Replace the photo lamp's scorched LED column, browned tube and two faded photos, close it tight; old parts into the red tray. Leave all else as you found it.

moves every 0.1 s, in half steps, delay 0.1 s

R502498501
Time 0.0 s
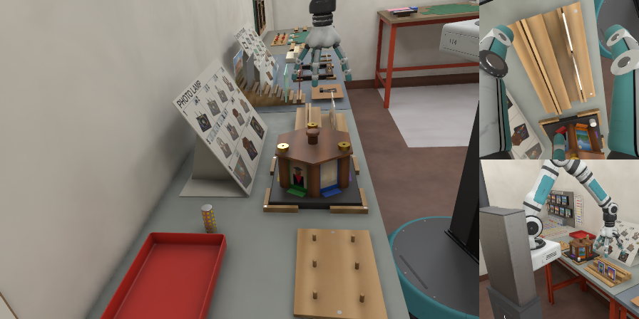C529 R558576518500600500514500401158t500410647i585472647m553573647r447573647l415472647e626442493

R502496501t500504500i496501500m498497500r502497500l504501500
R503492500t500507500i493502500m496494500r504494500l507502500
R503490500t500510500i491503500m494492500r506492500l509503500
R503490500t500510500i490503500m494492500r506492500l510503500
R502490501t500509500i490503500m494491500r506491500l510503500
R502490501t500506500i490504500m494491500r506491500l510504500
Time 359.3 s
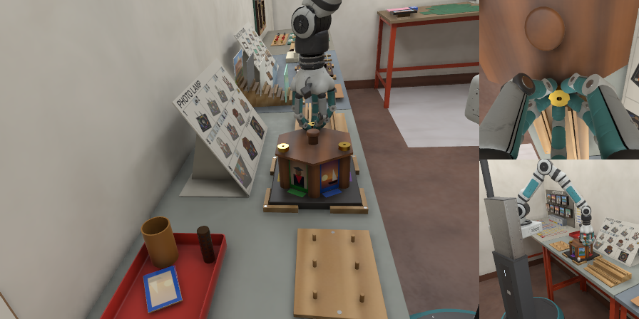C529 R537589454500600500481500598021t500482647i517494646m510515647r488514647l484494646e582449405

R500498500502606501500
R500498500502606501500
R500498500502604501500i484508490m490483489l518506489
R500498500500604500500
R500498500500606500500
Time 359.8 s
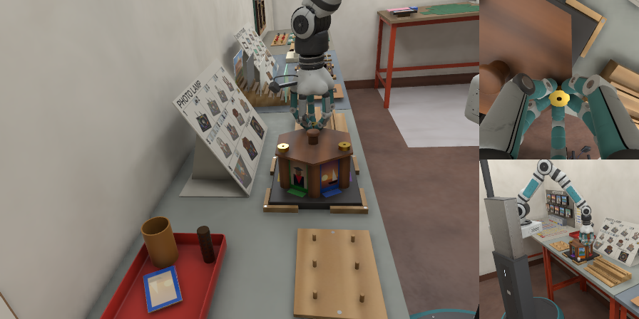C529 R537589454500600501572499570021t500482647i517496646m509516647r488514647l484494646e582449405

R500498500502606501500t500509495i489505494m494488493r509489493l512504493
R500498500502606501500t500502499i497501499m498497499r502497499l503501499
R502498501500606503500t500499500i501500500m500501500r499500500l500499500
R502498501502606501500l500499500
R501498498500590500500t500499499i501500499m500500499r500500499l500499499
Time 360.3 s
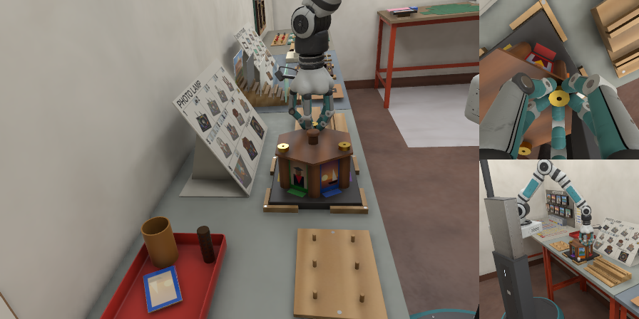C529 R537589454500600501597500478024t500480647i518495647m510517648r487516648l482494647e582449405

R501500498500516500500t500499499m500501499r500500499l500499499
R503500500500438500500t500496500i504500499m502503499r498502499l497498499
R501498498500402500500t500496500i505499500m504504499r498505499l495498499
R501498498500396500500i504498501m504503500l495499500
R501498498500394500500m503501500r500502500l497500500
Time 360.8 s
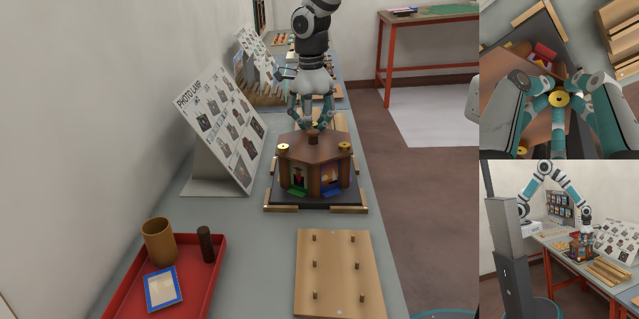C529 R537589454500600501600500502031t500477646i522494646m512520646r485519647l479492646e582449405

R503498500500394500500
R503498500500396500500
R501498498500396500500m500499500
R501498498500394500500
R501498498500394500500
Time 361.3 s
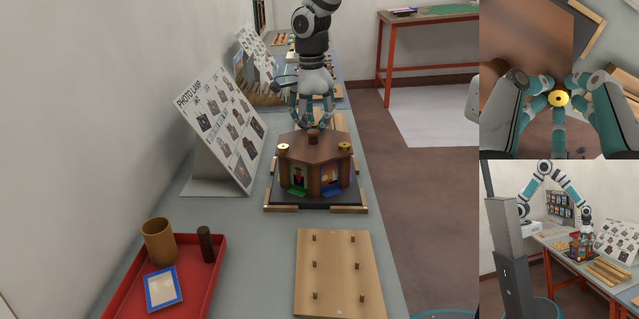C529 R537589454500600501553500585033t500476646i523493647m514520646r485520647l477492646e582449405

R501500498500394500500
R501500498501394498500
R503498500501394498500
R503498500500396500500
R501498498500396500500
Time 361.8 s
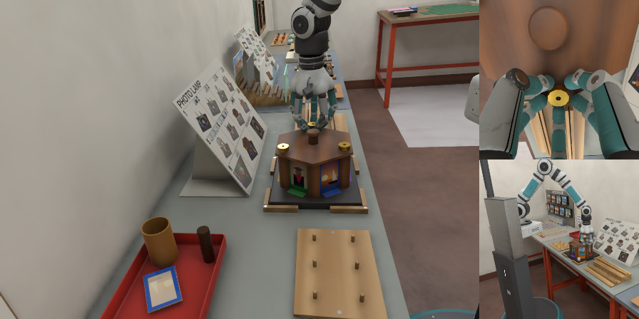C529 R537589454500600501457499590033t500476646i523493647m514520646r485520647l477492646e582449404

R501498498500394500500
R501498498500394500500
R503498500501394498500
R501498498501394498500
R501498498498396499500
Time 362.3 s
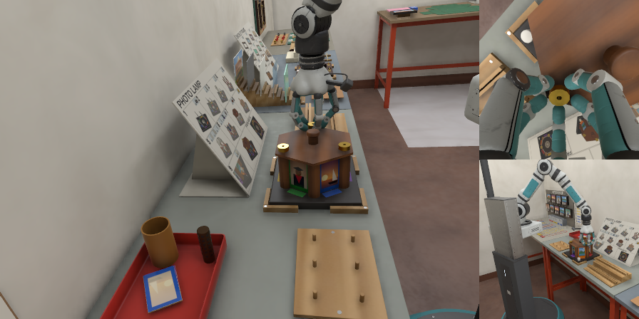C529 R537589454500600501401500513033t500476646i523493647m514520646r485520647l477492646e582449404

R501498498498396499500
R503498500500394500500
R501498498500394500500
R501498498500394500500
R501500498500394500500
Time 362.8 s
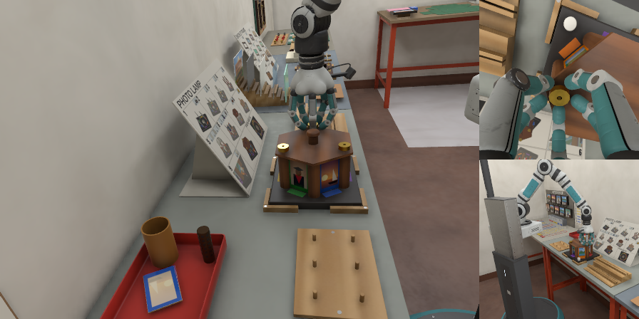C529 R537589454500600500434500424033t500476646i523493647m514520646r485520647l477492646e582449405

R503498500500396500500
R503498500500396500500i499500500r501500500
R500498500502394501500t500503500i496501500m498497500r503497500l503501500
R501498498500394500500t500507500i492502500m496494500r505494500l506502500
R501498498500422500500t500510500i495502500m494492500r503496500l509503500
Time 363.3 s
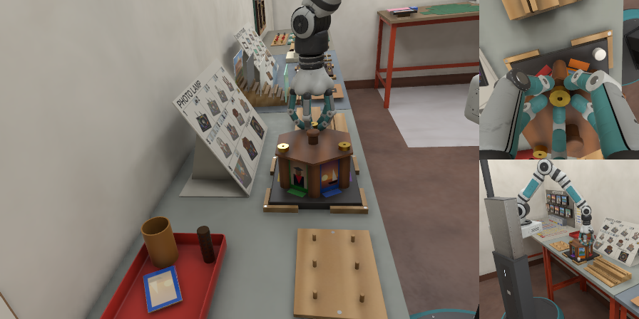C529 R537589454500600500528500404030t500477646i522493647m513519647r487519647l478493646e582449405

R501498498500466500500t500504501i494502500m497496500r503495500l504501501
Rt500498500i499500499m500500499r500500499l504502500
R501500498500500500500t500505497i493502496m496493496r505494496l504502497
Rt500511494i487504492m492488492r509489492l511504493
R501500498500528500500t500515492i481506489m488483489r512484489l516506489
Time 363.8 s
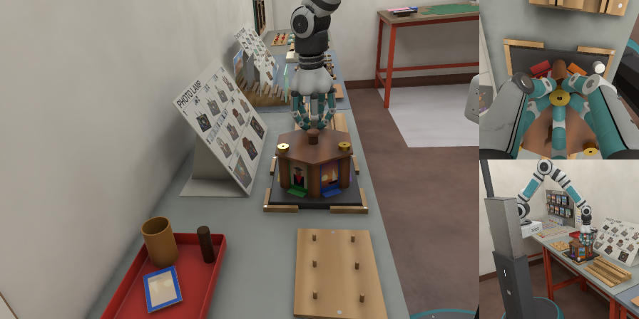C529 R537589454500600500551500414023t500481647i518494647m511516647r488516647l483494647e582449405

R501498498502570501500m489483489l516506490
R501498498502596501500
R501498498500604500500l516505491
R501498498500606500500
R501498498500606500500
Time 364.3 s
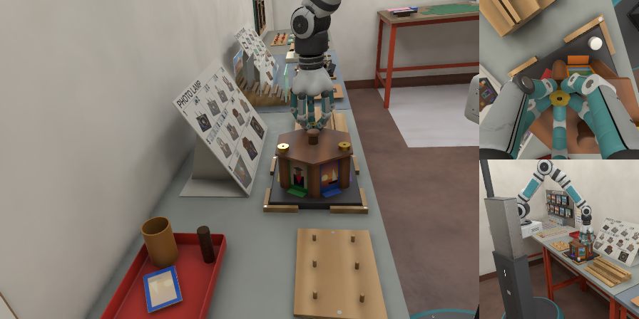C529 R537589454500600500480501402021t500482646i517494646m511515647r490515646l484495646e582450405

R501498498500606503500
R501498498500606503500
R501498498500606500500
R500498500500606500500i483507490r509484491
R500498500500606500500
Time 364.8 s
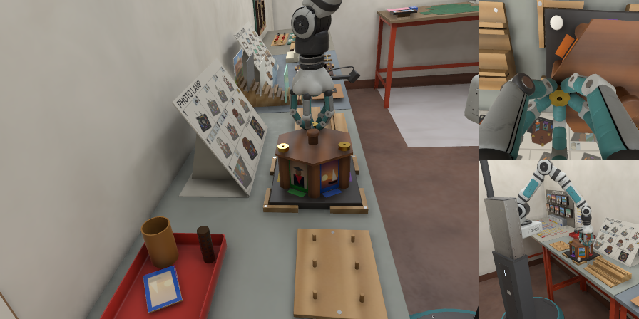C529 R537589454500600500407500464021t500482646i517494646m511515646r490515646l484495646e582449405

R500498500500606500500
R500498500502606501500
R500498500502604501500
R500498500502604501500
R500498500499606502500
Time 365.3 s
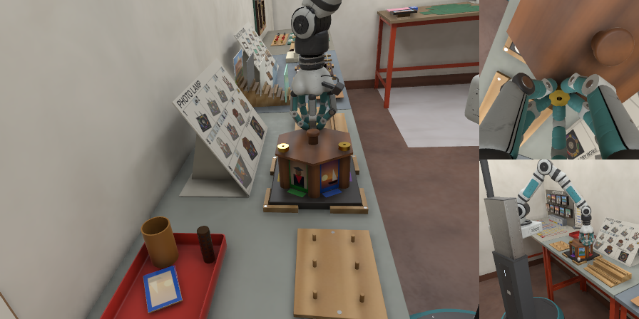C529 R537589454500600501419500558021t500482647i517494646m510515646r489515647l484494646e582449405

R500498500499606502500
R500498500500606500500
R500498500502606501500i483507490m491483490r510485490l516505490
R500498500502606501500
R500498500500606500500
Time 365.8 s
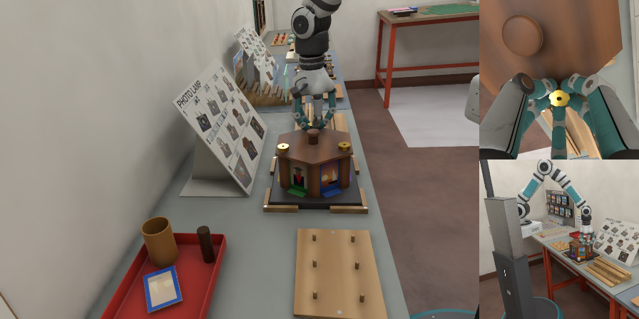C529 R537589454500600501505499600021t500482647i517494646m510515647r489515647l484494646e582449405

R500498500500606500500
R500498500502606501500
R500498500502604501500
R500498500502604501500
R500498500500606500500t500508496i490504495m495490495r505491495l509503495
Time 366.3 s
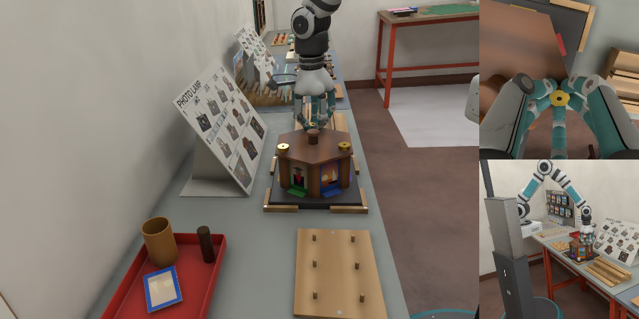C529 R537589454500600501586499551021t500482647i517494646m510515647r489515647l484494646e582450405

R502498501499606502500t500501500i499500500m499499500r501499500l501500500
R502498501500606503500t500499500i501500500m500500499r499500500l499500500
R500498500502606501500m500501500
R501500498500580500500t500499499i501500499m501500499r500500499l500499499
R501500498500500500500m501501499r500500499l500499499
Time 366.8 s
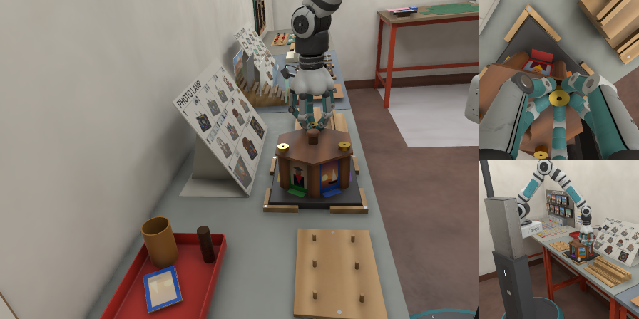C529 R537589454500600501591500458025t500480647i518494647m511517647r488517648l481494647e582449405

R501500498500428500500t500495499i504499499m502503499r498503499l496498499
R501498498500398500500t500496500i505499500m503504500r497504499l495498500
R503498500500394500500m503503500r498503500l496499501
R503498500500394500500m502501500r499501500
R501498498500394500500
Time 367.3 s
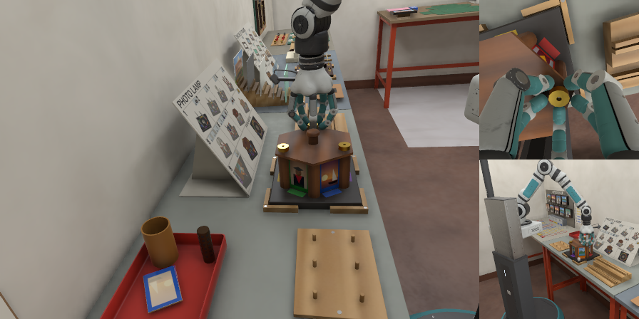C529 R537589454500600500597500526033t500476646i523493646m514520646r486520646l477492646e582450405

R501498498500394500500m500499500
R501498498500396500500
R503498500500396500500
R503498500500394500500
R501498498500394500500
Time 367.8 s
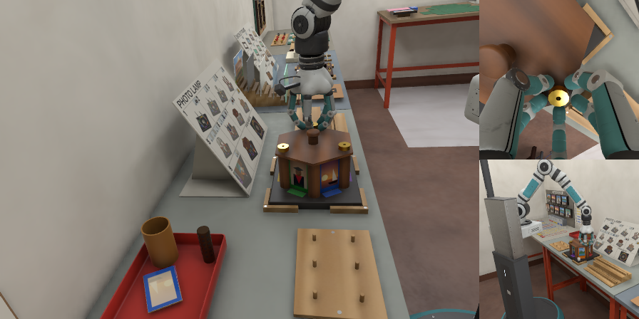C529 R537589454500600500531500595033t500476646i524492646m515520646r485520646l477492647e582450405

R501500498500394500500
R501500498500394500500
R501498498501396498500
R501498498501396498500
R501498498500394500500
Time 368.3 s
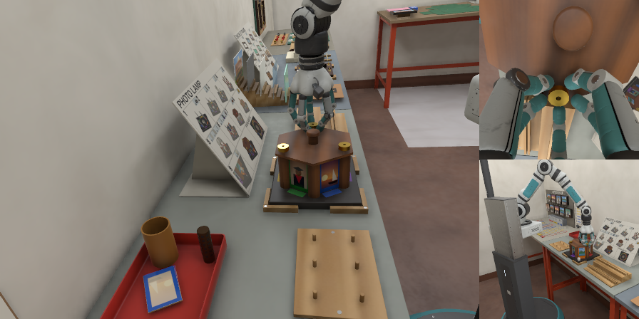C529 R537589454500600501438500578033t500476646i524492646m515520646r485520646l477492647e582450405

R502498501500394500500
R502498501500394500500
R501498498500394500500
R501498498500396500500
R501498498500396500500
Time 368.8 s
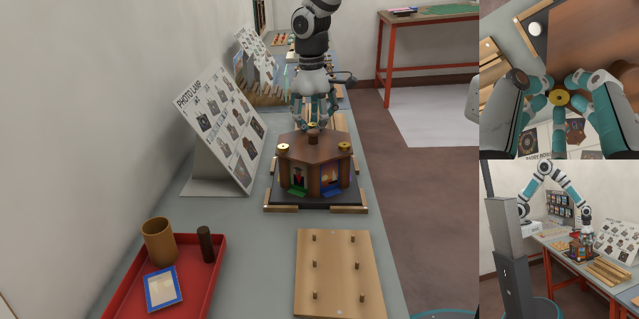C529 R537589454500600500401500490033t500476646i524492646m515520646r485520646l477492647e582450405

R503500500500394500500
R503498500501394498500
R501498498501394498500
R500498497500394500500
R501498498500396500500
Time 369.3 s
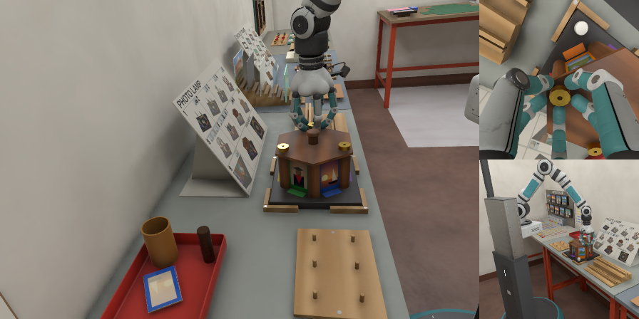C529 R537589454500600501454501411033t500476646i524492646m515520646r485520646l477492647e582450405

R503498500500396500500t500501500i499500500m499499500r501499500l501501500
R503498500500394500500t500505500i496501500m497497500r503496500l505502500
R501498498500398500500t500508500i493502500m495494500r505494500l508503500
R501498498500430500500t500505500i491503500m497496500r503496500l505502500
R501498498500472500500t500505500i495502500m497496500r503496500l505502500
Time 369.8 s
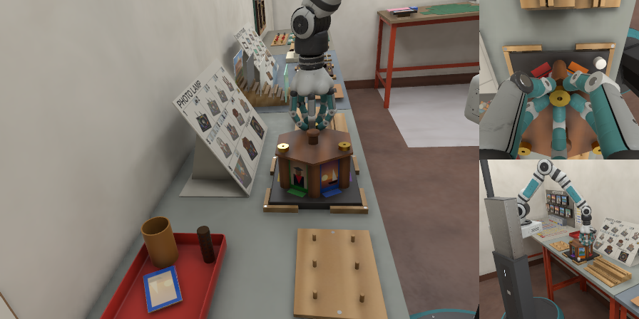C529 R537589454500600500545500411024t500481647i520494647m512517647r488517647l482494647e582450405

Rt500502499i498501499m499497499r502498499l503501499
Rt500507497i492502495m495491495r506492495l510503495
R501500498500504500500t500512493i485504490m491485490r510486490l516505490
R503500500500536500500t500514492i482505489m489483488r512484488l518507488
R503498500500576500500r511485489
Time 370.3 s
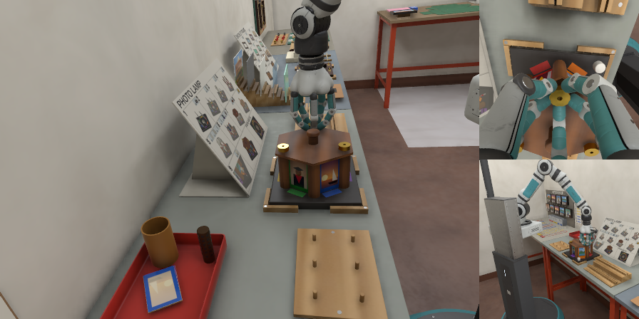C529 R537589454500600500547500412021t500482647i517494646m511516647r489515646l484494646e582450405

R503498500502600501500r510485490l517506490
R503498500502606501500i483506490
R501498498500606500500m490484490l516506490
R501498498500606500500
R501498498500606500500
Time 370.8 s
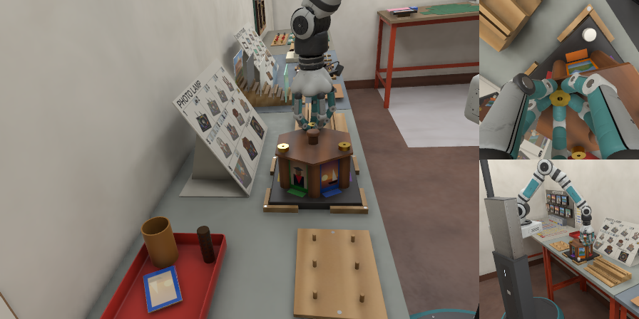C529 R537590454500600500457501410021t500482646i517494646m510516646r490515646l484494646e582450405

R501498498500604503500
R501498498502604501500
R501498498500606500500
R501498498500606500500
R501498498500606500500
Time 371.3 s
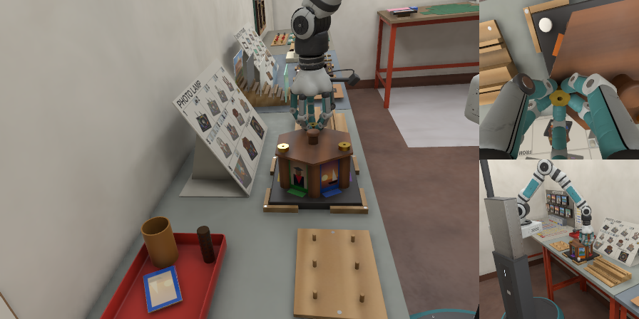C529 R537590454500600500401500487021t500482646i517494646m511516646r490515646l484494646e582450405

R500498497502606501500
R498498499502606501500
R498498499500606503500
R498498499500606503500m491484490l516507490
R498498499500606500500
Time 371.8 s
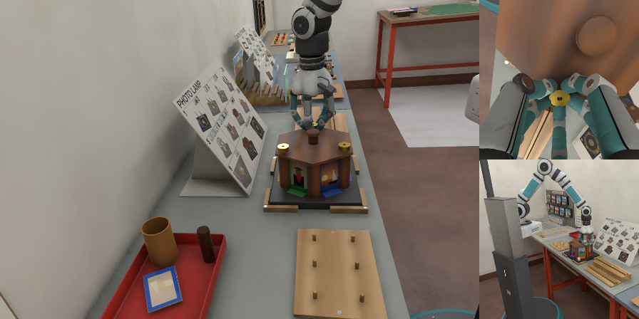C529 R537590454500600500435500576021t500482646i517494646m510516646r490515646l484494646e582450405

R498498499500606500500
R500498500502606501500
R499498502502606501500
R499498502502606501500i484508490r507484490l517505490
R499498502502606501500
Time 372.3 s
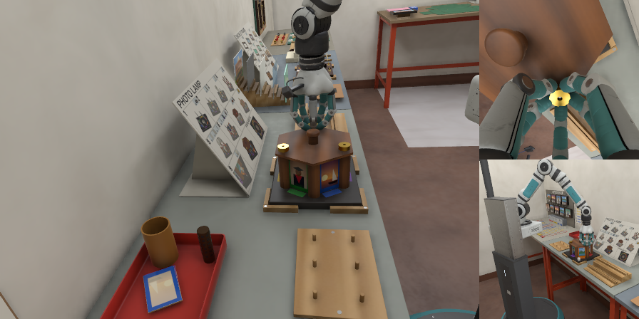C529 R537590454500600500528500596021t500482646i516492646m513514646r492517646l483497646e582450405

R499498502502604501500i486512490m487487490r504481490l518500490
R500498500502574501500m485489490l519498490
R500498500500532500500i487515490m484490490r503480490l519496490
R499498502500508500500i488516490m483490490l519495490
Ri488517490m483491490r502479490l520494490
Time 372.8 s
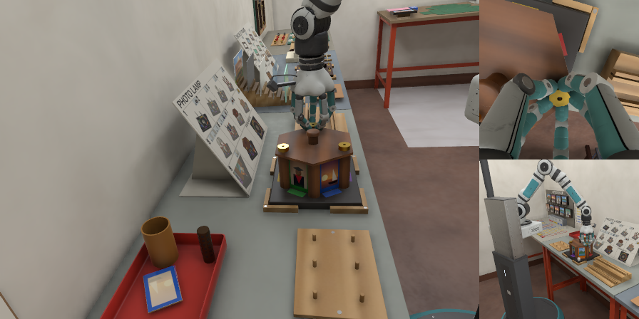C529 R537590454501600500579499562020t500483646i515490646m514512646r492517646l483499646e582450405

R500498500502502501500
R500498500502528501500t500518489i481520484m479485484r507473483l527495483
R500498500502570501500t500519488i480520483m478483482r508472482l529496482
R502498501502598501500m477483482r511474482l530495482
R502498501499608502500i480521483m476484482r514477483l529494482
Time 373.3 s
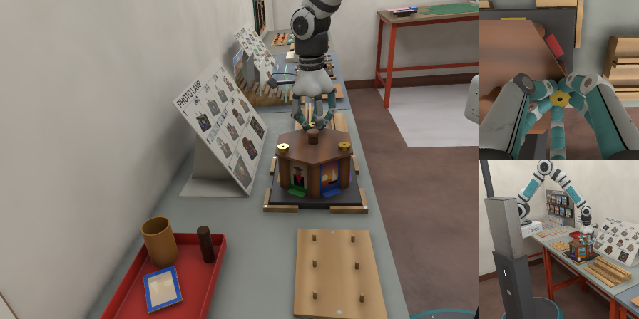C529 R537590453500600501595499532019t500483646i515491645m513513646r487512646l483498646e582450405

R502498501499590502500i480522482r514478483l530493482
R502498501502548501500i480524482m473486482l530492482
Rm472486482l530491482
R503498502500504500500i481526482m471487481l530489482
Rm470488481l530488481
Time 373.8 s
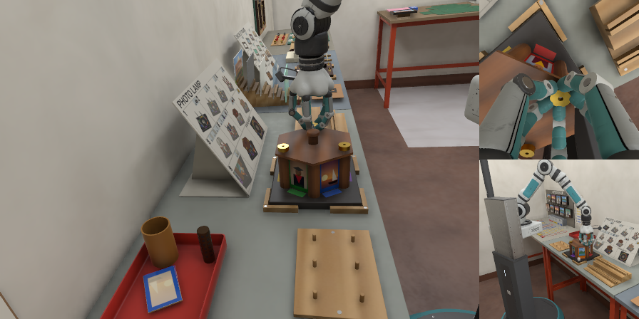C529 R537590453500600501599500484019t500484645i515489645m515511646r490514646l484499646e582450405

Rm469488481r512476482l531487481
Rt500512494i483515488m479491489r508483490l522492489
Rt500503499i497505498m495498498r502496498l505498498
Rt500499500i501500500m501500500r500501500l499500500
R502498501m500501500
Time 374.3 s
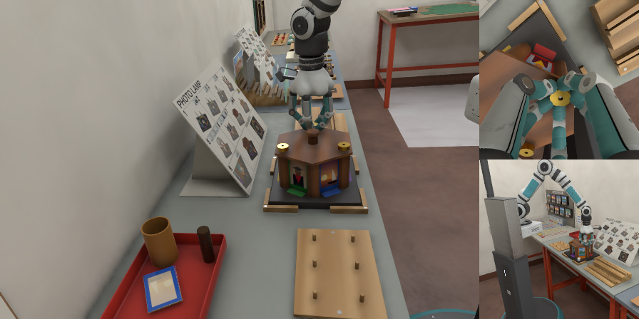C529 R537590454500600500599500483021t500483646i515488646m516512646r489515646l483499646e582450405

Rt500500499i501501500m500501500r499500500
Rt500500499i501501500m500501500l500498500
Rt500497499i504500499m501504499r498502499l498497499
Rt500493500i509501500m501508500r496505500l493494500
Rt500492501i510503501m500508501r495506500l492493500
Rt500495501i506503501m499506501r497504501l494494501
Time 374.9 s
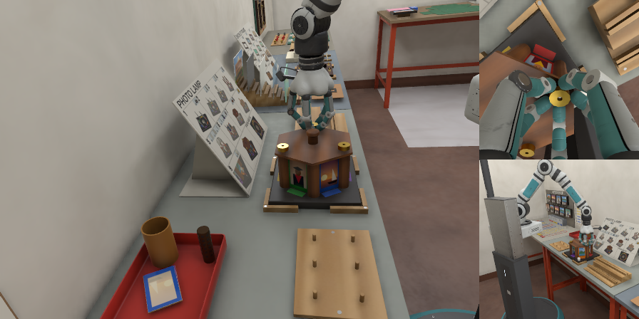C529 R537590454500600500598500482028t500479645i519488645m517515646r487518646l479497646e582450405

Rl498497501
hold
Rl501500500
Rl501500500
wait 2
R501480498t500499500i501500500m500501500r499501500l500499500
R502458501t500495500i504499500m502504500r497505500l496498500
